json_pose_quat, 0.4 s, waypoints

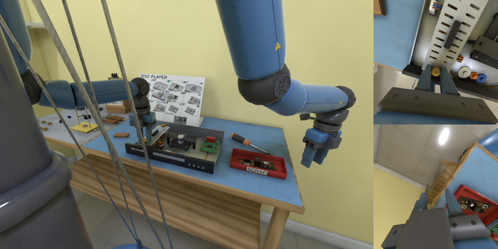R 405 -547 72, 0 0 -100, -62 78 0, 46. L 335 81 63, 0 0 -100, 19 -98 0, 26. Base. Camera -198 -301 436, 85 31 -43, 35 -94 1
{"right": {"position": [0.405, -0.547, 0.072], "rotation": [0.001, 0.330, -0.944, 0.000], "gripper": 0.046}, "left": {"position": [0.335, 0.081, 0.063], "rotation": [0.001, 0.995, 0.095, 0.000], "gripper": 0.026}, "base": [0.000, 0.000, 0.000]}

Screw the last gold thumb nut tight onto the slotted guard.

{"right": {"position": [0.405, -0.546, 0.073], "rotation": [-0.001, 0.331, -0.944, -0.001]}, "left": {"rotation": [0.002, 0.843, 0.538, 0.000], "gripper": 0.034}}
